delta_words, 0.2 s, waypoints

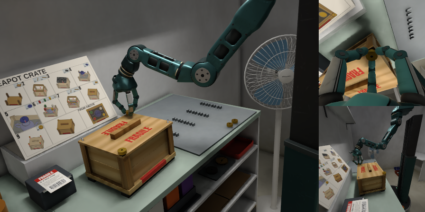R -173 443 1087, 0 100 1, 98 0 -18, 23, tips 0 -19 151, 16 9 151, -20 11 152. Base. Camera 619, -4 37 93, 99 11 0

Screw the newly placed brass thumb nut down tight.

R up 1 near 3 cw 1 open 1t500499499i500500499m499500499 B500500500
